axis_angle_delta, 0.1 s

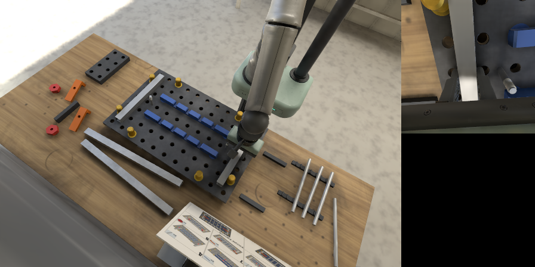R 446 93 56, 0 1 -100, -2 -100 -1, 25. Base. Camera 838 110 807, -45 -21 -87, -52 85 7

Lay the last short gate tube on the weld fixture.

position: -0.1 0.1 -0.1; rotation: 0.51 0.67 0.54 0.5; gripper: 0.0
base: 0.0 0.0 0.0
